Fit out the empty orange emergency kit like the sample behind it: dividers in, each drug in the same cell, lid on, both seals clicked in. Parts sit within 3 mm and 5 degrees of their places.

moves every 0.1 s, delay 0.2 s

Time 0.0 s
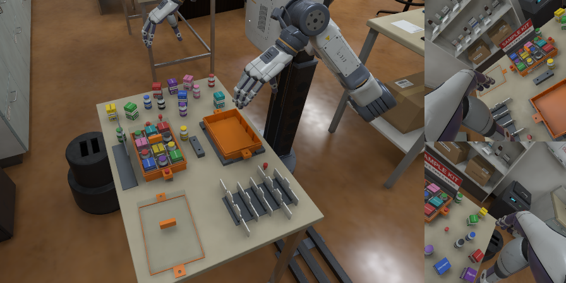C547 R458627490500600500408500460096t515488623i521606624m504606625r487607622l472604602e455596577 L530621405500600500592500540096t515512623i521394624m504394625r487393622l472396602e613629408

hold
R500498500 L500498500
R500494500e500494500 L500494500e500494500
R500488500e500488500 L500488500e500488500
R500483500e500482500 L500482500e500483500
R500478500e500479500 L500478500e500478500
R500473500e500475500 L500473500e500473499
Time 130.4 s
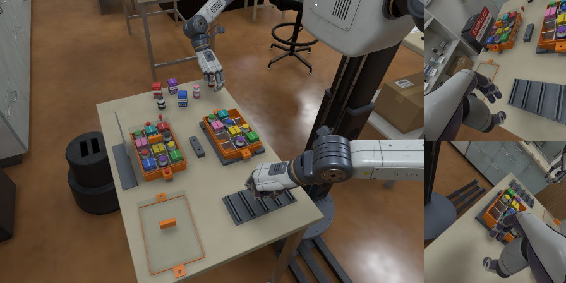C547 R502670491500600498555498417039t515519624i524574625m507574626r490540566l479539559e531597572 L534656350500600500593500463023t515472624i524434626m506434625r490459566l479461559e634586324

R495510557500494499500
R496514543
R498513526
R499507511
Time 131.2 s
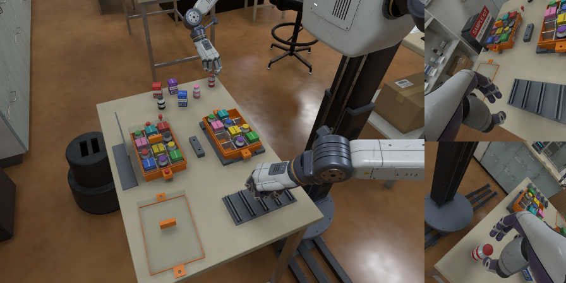C547 R501675517501600498561498421039t515519624i524574625m507574626r490540566l479539559e534585579 L534656350500600500593500463023t515472624i524434626m506434625r490459566l479461559e634586324

R500508500
R500512500t500505500i500495500m500494500
R500512500t500504500i500495500m500494500
R500508500t500504500i500495500m500494500
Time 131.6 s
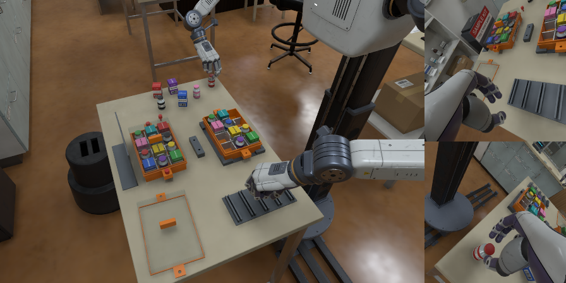C547 R500678517501600498561498421029t515524624i524569625m507568626r490540566l479539559e534588578 L534656350500600500593500463023t515472624i524434626m506434625r490459566l479461559e634586324

Rt500504500i500495500m500494500
Rt500505500i500495500m500494500
Rt500505500i500495500m500494500
Rt499500500i500495500m500499499
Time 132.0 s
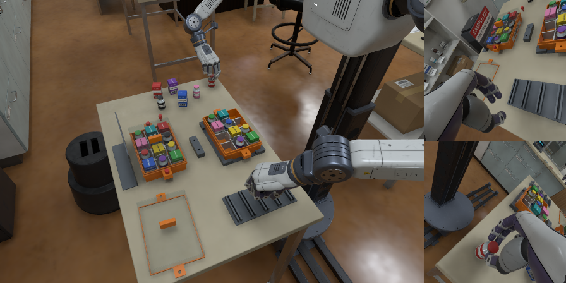C547 R500680517501600498561498421019t515528625i524563625m507561626r490540566l479539559e534590578 L534656350500600500593500463023t515472624i524434626m506434625r490459566l479461559e634586324

Rt500499500i500494500
Rt500506498i499498499m500496498
R500499500t501513497i499498498m499493498r500500498l500500498
R500491498t501515496i499498498r500500497
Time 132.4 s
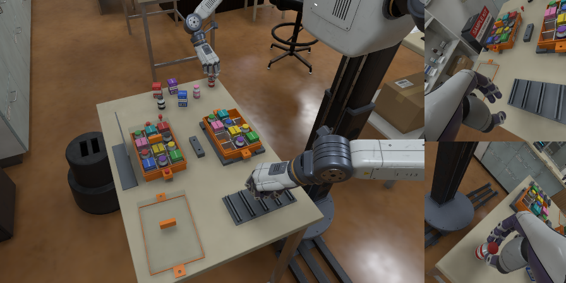C547 R500680517501600498561498421017t515527625i524558626m507560625r490540566l479539559e534589578 L534656350500600500593500463023t515472624i524434626m506434625r490459566l479461559e634586324

R501481493t501513497i499496499l501500497
R503475477500501500500i499495499m500493497r500500497
R505475459500503500500t500511497m500492497r500500497l501501498
R506478446499504500500i499494498l500500498
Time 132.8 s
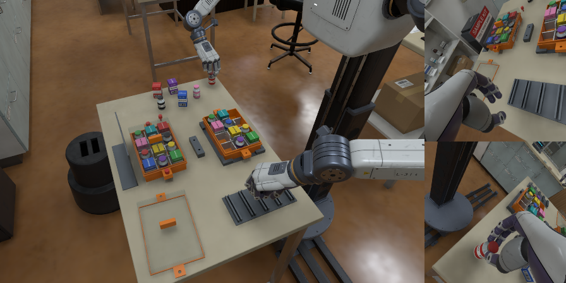C547 R501674513501600499561498421015t516530624i524560626m506560626r490540563l479539556e533586578 L534656350500600500593500463023t515472624i524434626m506434625r490459566l479461559e634586324

R507482442499505499500t500512497r500500497l500500498
R507486440499506499500l500500498
R507488439499506500500r500501497l500501498
R507489438499506500500t499513496l500501498
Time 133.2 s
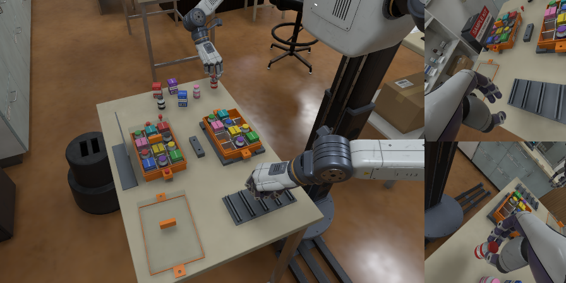C547 R503666490502600498556497417015t516530625i524559625m506559626r490540559l479540554e531596573 L534656350500600500593500463023t515472624i524434626m506434625r490459566l479461559e634586324

R508490438499506500500t499514496m500492496r500501498
R508491437499506499500l500501499
R507493437499506499500i499494498r499501499l500501499
R507494437499506500500t500515496m499491496
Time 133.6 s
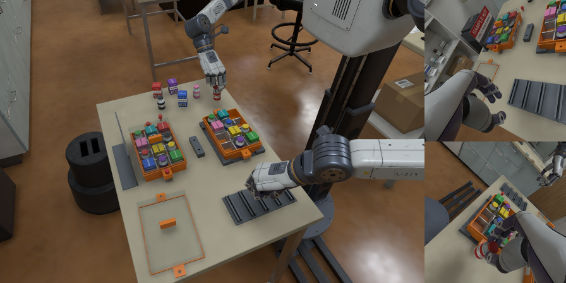C547 R506662465502600497549496413015t516530624i524559625m506559626r490541557l479541552e525611558 L534656350500600500593500463023t515472624i524434626m506434625r490459566l479461559e634586324

R508496438499506500500r499501499
R508498439498505500500r500501499
R507500443498504500500
R505505456
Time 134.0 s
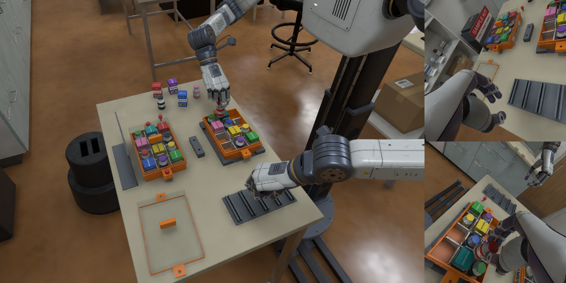C547 R509660439503600496541495409014t516530625i524559625m506559626r490542556l478542551e520622538 L534656350500600500593500463023t515472624i524434626m506434625r490459566l479461559e634586324

R504508470
R502507486
hold
hold
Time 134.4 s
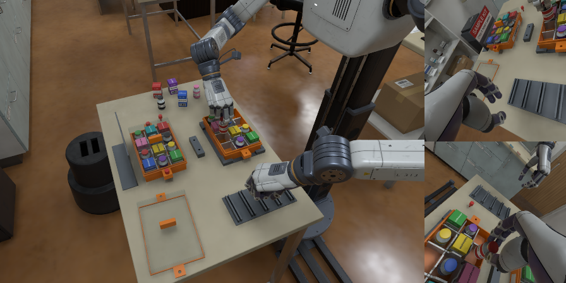C547 R510663425503600495540494408014t516530625i524559625m506559626r490543556l478542551e519626526 L534656350500600500593500463023t515472624i524434626m506434625r490459566l479461559e634586324

hold
hold
R500513499500500502500
R501525499500500504500t499515496m500490496
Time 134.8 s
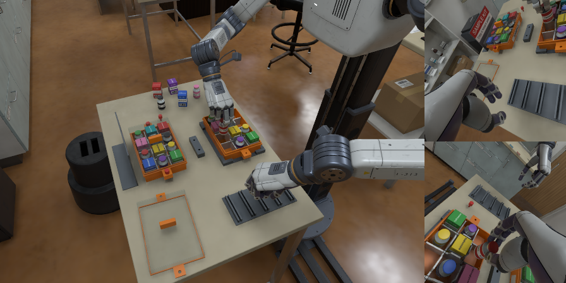C547 R510663425502600494540494408014t516530625i524559625m506559626r490543556l478542551e519626526 L534656350500600500593500463023t515472624i524434626m506434625r490459566l479461559e634586324

R502532500
R501529500
R500523500
R500516500500500501500
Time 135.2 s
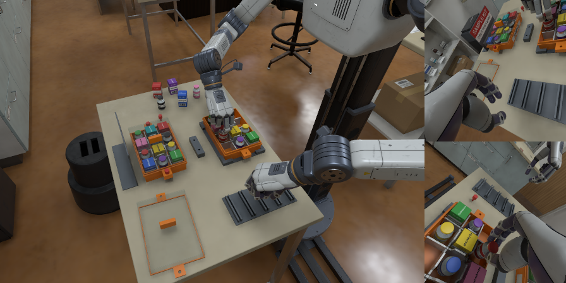C547 R510674425499600495540495408014t516530625i524559625m506559626r490543556l478542551e522629526 L534656350500600500593500463023t515472624i524434626m506434625r490459566l479461559e634586324

hold
R500502500
hold
hold
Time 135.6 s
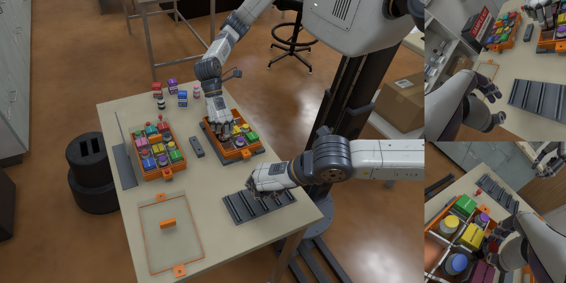C547 R510678425498600495540496408014t516530625i524559625m506559626r490543556l478542551e523630526 L534656350500600500593500463023t515472624i524434626m506434625r490459566l479461559e634586324

Rt499508498i499497499m500495498
R500501500t500501500i500499500m500499500
Rt500498500i500502500m500502500
Rt500496500i500504500m500504500
Rt500496500i500505500m500504500
Rm500503500
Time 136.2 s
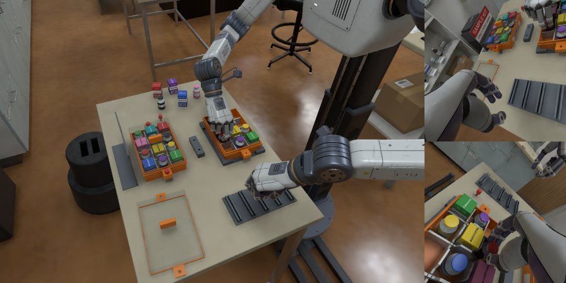C547 R510678425498600495540496408018t516528625i524561625m506561626r490543556l478542551e524630526 L534656350500600500593500463023t515472624i524434626m506434625r490459566l479461559e634586324

Rt500501500m500504500r500499502l500499501
Rt500501500
Rl500499502
Rt500501500r500500503l501499504
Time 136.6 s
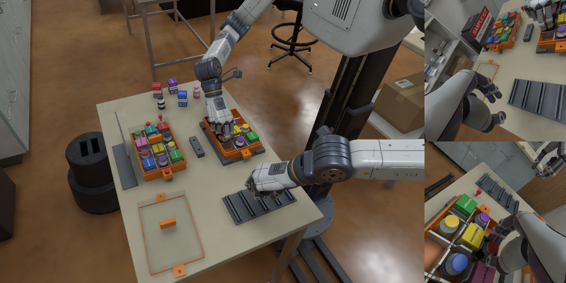C547 R510678425498600495540496408025t516525625i524565625m506565626r490542557l478541552e524630526 L534656350500600500593500463023t515472624i524434626m506434625r490459566l479461559e634586324

R500497500i500501500m500499499r500499504l501499503
R500493500t499502499r500499503l501498503
R499488500r500500502l501499503
R500486501r500500502
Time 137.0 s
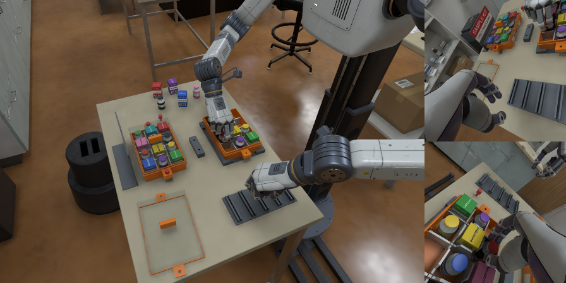C547 R510678425498600495540496408024t516527625i524566626m506566626r490541561l479540555e523630526 L534656350500600500593500463023t515472624i524434626m506434625r490459566l479461559e634586324

R500489501r500500502
R500495500r500500502l500500502
Rr500500502
Rr500500502
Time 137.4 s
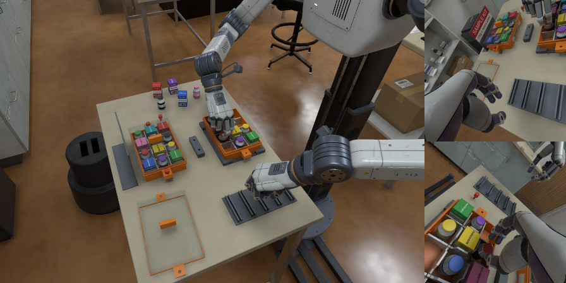C547 R510673425498600495540496408023t515528624i524566626m506566625r490541563l479539558e522629526 L534656350500600500593500463023t515472624i524434626m506434625r490459566l479461559e634586324

R500500500
R499499502500501500500t500493500i500506500m500507500
R494493509500505500500t500488500i500512500m500512500
R487488519500511499500
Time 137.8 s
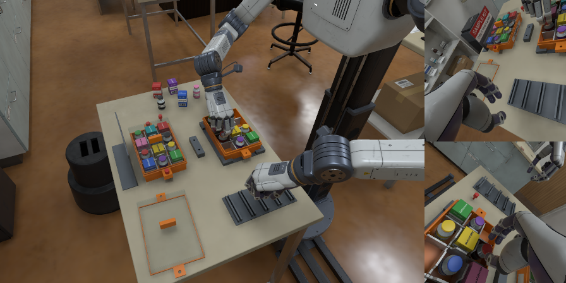C547 R510673425498600495540496408025t515527624i524567626m506567625r490541565l479539559e522629526 L534656350500600500593500463023t515472624i524434626m506434625r490459566l479461559e634586324

R482488527500520499500
R480493530500528499500
R480497531500532499500
R480498530500533500500
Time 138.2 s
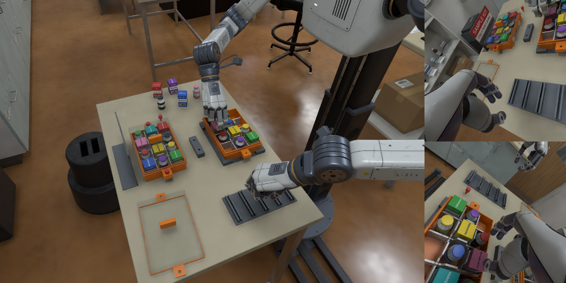C547 R504669435498600495515496401046t515516624i524578626m506577625r490541565l479539559e525626537 L534656350500600500593500463023t515472624i524434626m506434625r490459566l479461559e634586324

R480499529500533500500
R480500529500533499500
R479501529500533499500e527507513
R479501529500533499500e529510507
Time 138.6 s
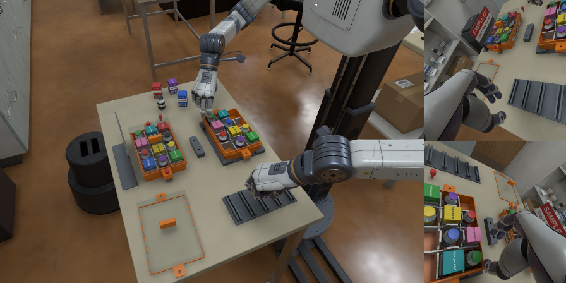C547 R496668447497600496468495405047t515516624i524578626m506578625r490541565l479539559e535626548 L534656350500600500593500463023t515472624i524434626m506434625r490459566l479461559e634586324

R480502529501532499500
R480502530501533499500
R480503529501533500500
R480504529501533500500
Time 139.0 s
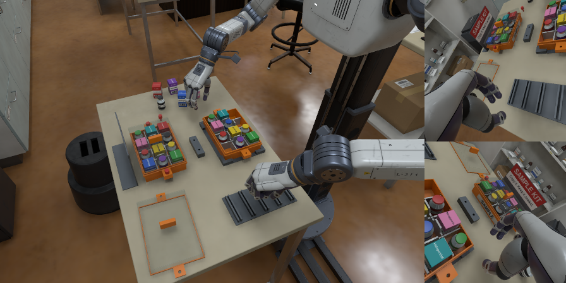C547 R487669460497600497429496430047t515516624i524578626m506578625r490541565l479539559e546630550 L534656350500600500593500463023t515472624i524434626m506434625r490459566l479461559e634586324

R480504529501533499500
R480505530501533499500
R479506531501533499500
R478509531501531499500
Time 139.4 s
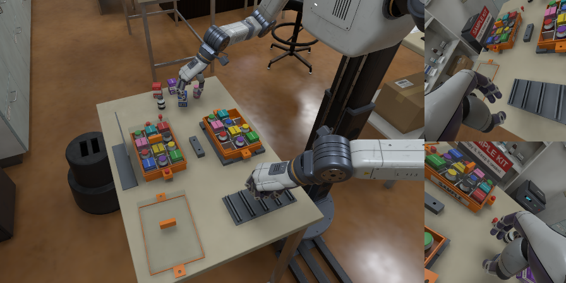C547 R479670472498600499405497469047t515516624i524578626m506578625r490541565l479539559e554636545 L534656350500600500593500463023t515472624i524434626m506434625r490459566l479461559e634586324

R480513528501523499500
R484515522501513500500
R491511513500505500500
hold
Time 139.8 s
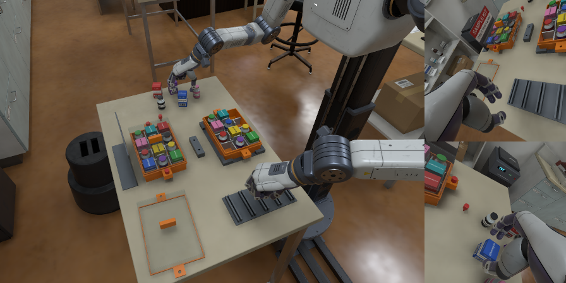C547 R471674483498600500400498502047t515516624i524578626m506578625r490541565l479539559e557639540 L534656350500600500593500463023t515472624i524434626m506434625r490459566l479461559e634586324

hold
hold
hold
hold
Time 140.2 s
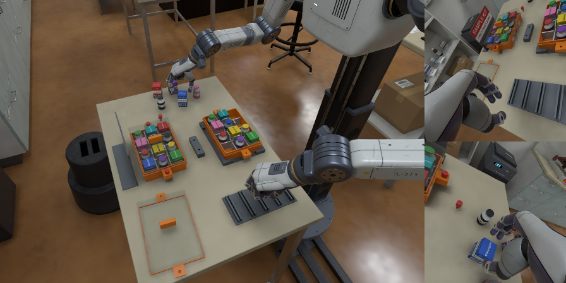C547 R471675485498600500400498503047t515516624i524578626m506578625r490541565l479539559e557639540 L534656350500600500593500463023t515472624i524434626m506434625r490459566l479461559e634586324

R500504500t500505500i500494500m500495500
R500508500
R500511500t500505500i500494500m500495500
R500511500t500504500i499494500m500495500
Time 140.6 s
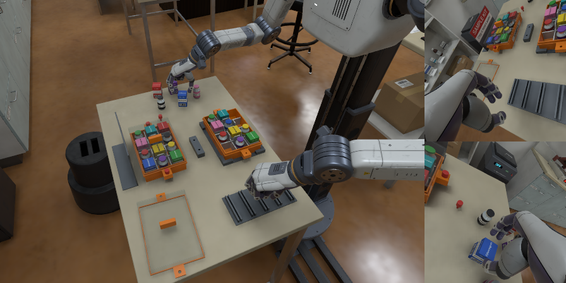C547 R470677485498600500400498503039t515519624i524574626m506574625r490541565l479539559e558639540 L534656350500600500593500463023t515472624i524434626m506434625r490459566l479461559e634586324

R500508500t500503500i500494500m500495500
Rt500503500i500494500m500495500
Rt501500500i500498500m500499500
Rt501506499i499497499m500499499
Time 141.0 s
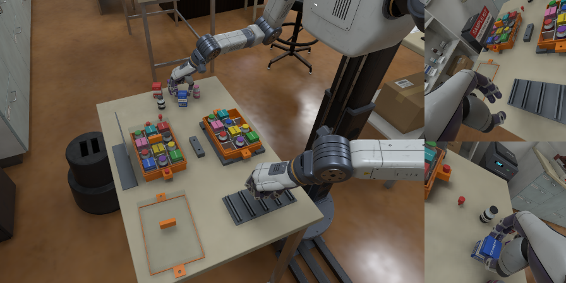C547 R470680485498600500400498503032t515521624i524568626m506569625r490541565l479539559e558639540 L534656350500600500593500463023t515472624i524434626m506434625r490459566l479461559e634586324

Rt501512497i499495498m500496498r500500497l500501498
R500499499t501515497i499493498m500494498l501500497
R501490498r500500497l501500497
R503481494500497500500i499492498m499494498r500500497l501501497
R510475484500489500500l501500498
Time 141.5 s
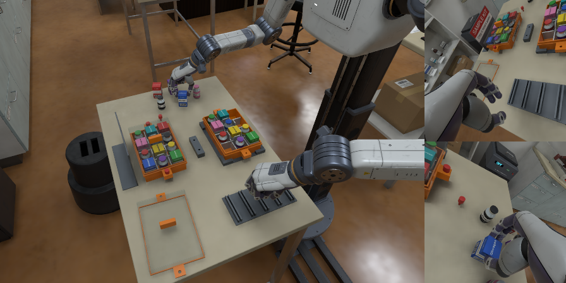C547 R471680485498600500400498503030t515523624i524568625m507569625r490541563l479539557e558639539 L534656350500600500593500463023t515472624i524434626m506434625r490459566l479461559e634586324

R518475473500480500500r500500497l500500498e489493511
R522478467500473500500r500500497l500500498e486490514
R522482466500470500500e483489514
R521486466500468500500
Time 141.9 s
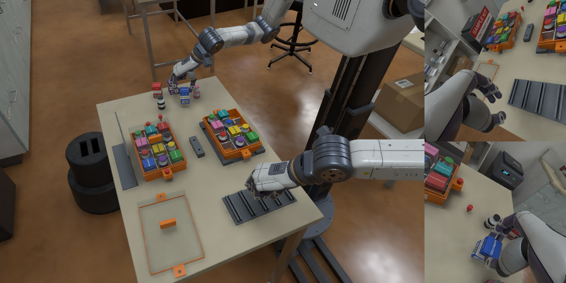C547 R475670477498600500401498484030t515523624i524568625m506569625r490541560l479539554e554637543 L534656350500600500593500463023t515472624i524434626m506434625r490459566l479461559e634586324

R522488465499468500500r500501498l500501498
R522489465499468500500
R522490465499468500500
R522491465499468499500r499501499l500501499
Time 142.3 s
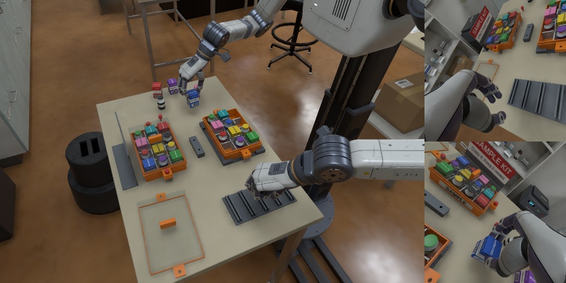C547 R484664463498600499418498443030t515523624i524568625m506569625r490541557l479540552e546633547 L534656350500600500593500463023t515472624i524434626m506434625r490459566l479461559e634586324

R523492464499467499500
R522493465500468500500
R522493464499468500500
R522494464499468499500
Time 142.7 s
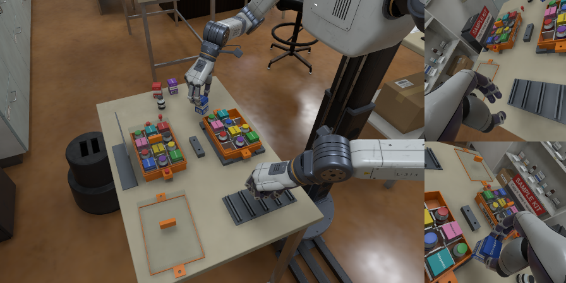C547 R493661448499600498451498413030t515523624i524568625m506569625r490542556l478541551e535630544 L534656350500600500593500463023t515472624i524434626m506434625r490459566l479461559e634586324

R522495464499468499500
R523496464499468500500
R523497463499468500500
R524500461499470500500
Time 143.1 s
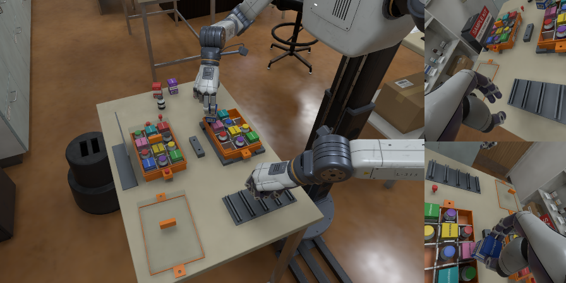C547 R502659434500600498494498400030t515523624i524568625m506569625r490542556l478541551e525628533 L534656350500600500593500463023t515472624i524434626m506434625r490459566l479461559e634586324

R525503460500473500500e488503455
R521510467500481500500e497505463
R515514478500490499500
R508512489
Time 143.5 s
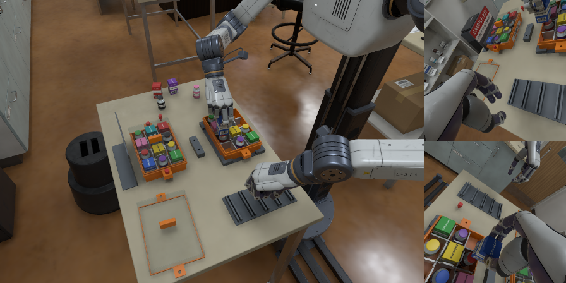C547 R512659418501600498534497406030t515523624i524568625m506569625r490542556l478541551e519629516 L534656350500600500593500463023t515472624i524434626m506434625r490459566l479461559e634586324

R503504497499499500500
hold
R499500501
hold
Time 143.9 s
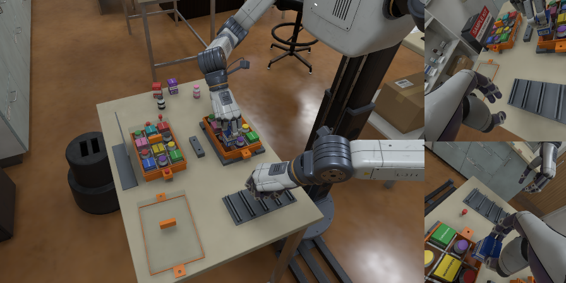C547 R515663414501600497540497408030t515523624i524568625m506569625r490542556l478541551e520630514 L534656350500600500593500463023t515472624i524434626m506434625r490459566l479461559e634586324

R500507499
R500519499500501500500
R500528500
R500531500
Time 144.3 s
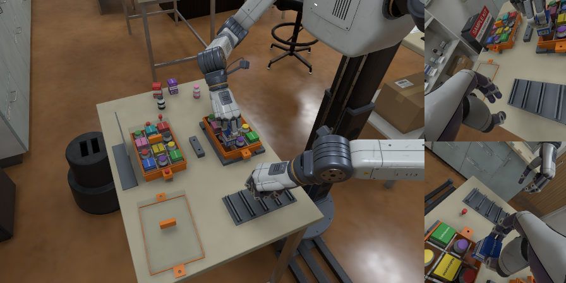C547 R515665413501600497539497408030t515523624i524568625m506569625r490542556l478541551e521631514 L534656350500600500593500463023t515472624i524434626m506434625r490459566l479461559e634586324

R500526500
R501519500
R500511500
hold
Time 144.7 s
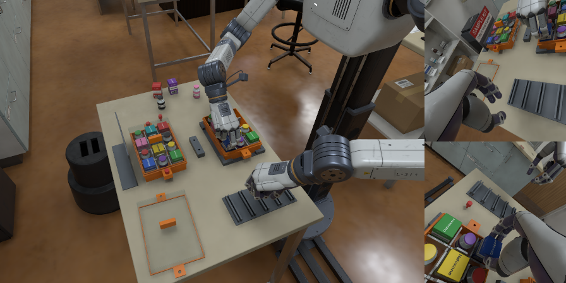C547 R515676413501600497539497408030t515523624i524568625m506569625r490542556l478541551e524633514 L534656350500600500593500463023t515472624i524434626m506434625r490459566l479461559e634586324

Rt500514497m500494499r500501500
hold
hold
R500500500t501510498i499494499m500496499
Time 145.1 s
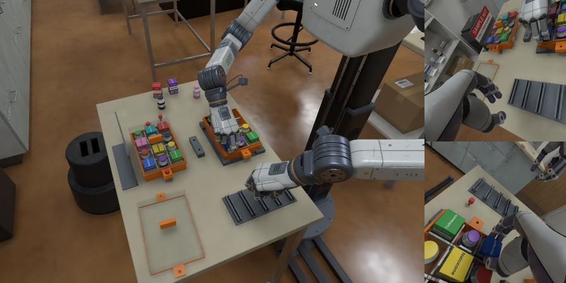C547 R515678413501600497539497408030t514523624i524568625m506569625r490543556l478541551e525633514 L534656350500600500593500463023t515472624i524434626m506434625r490459566l479461559e634586324

Rt500503500i500498500m500498500
Rt500499500i500501500m500501500
Rt500497500i500503500m500503500
Rt500497500i500504500m500504500
